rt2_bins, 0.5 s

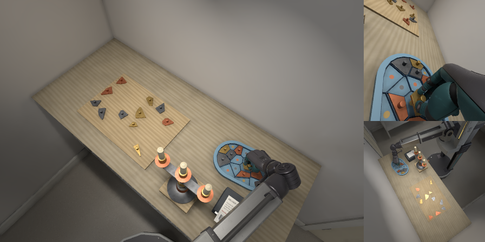R 746 74 64, 0 0 -100, 31 95 1, 9, tips 15 36 122, 24 61 123, 7 58 123, -8 30 72, -18 31 65. Base. Camera 333 53 971, 32 37 -87, 76 -65 1

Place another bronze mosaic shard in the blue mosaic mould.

0 127 131 123 128 128 126 255 128 128 128 128 128 128 128 128 128 128 128 128 128 128 128 128 128 128
